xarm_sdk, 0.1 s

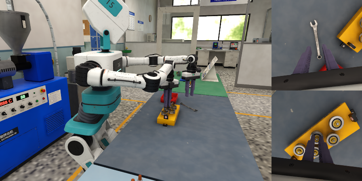R 441 100 77, 0 0 -100, 84 55 0, 12. L 600 276 101, 0 0 -100, -82 -57 0, 34. Base. Camera 421 -1019 497, -16 95 -28, 99 17 0
right.set_servo_cartesian([440.8, 100.0, 77.0, -180.0, 0.0, 123.2])
right.set_gripper_position(80)
left.set_servo_cartesian([599.7, 276.2, 101.0, -179.8, 0.0, -55.5])
left.set_gripper_position(227)
base.move(0.0, 0.0, 0.0)

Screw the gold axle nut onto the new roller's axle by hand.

right.set_servo_cartesian([440.0, 100.0, 77.0, -180.0, 0.1, 107.9])
right.set_gripper_position(180)
left.set_servo_cartesian([599.8, 276.1, 101.3, -179.8, 0.0, -55.5])
base.move(0.1, 0.0, 0.0)
